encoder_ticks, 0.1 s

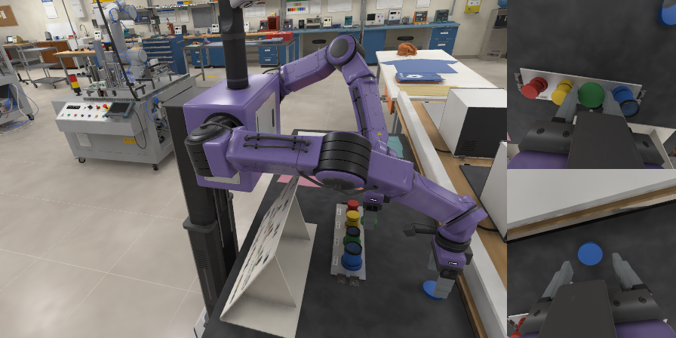R joints 100 12 38 60 -34 -64 49, 611 -159 852, 0 0 -100, -1 -100 0, 76. L joints 121 -6 41 94 -36 -51 81, 442 -22 903, 0 0 -100, -1 -100 0, 47. Torso joints 798. Base. Camera 369 -780 1502, -31 81 -50, 95 31 -7
3180,2182,2484,2735,1665,1315,2611,76,3421,1978,2511,3121,1642,1468,2969,47,798,0,0,2048

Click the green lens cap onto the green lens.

3179,2180,2484,2733,1666,1314,2611,76,3424,1957,2520,3121,1649,1473,2984,41,798,0,0,2048
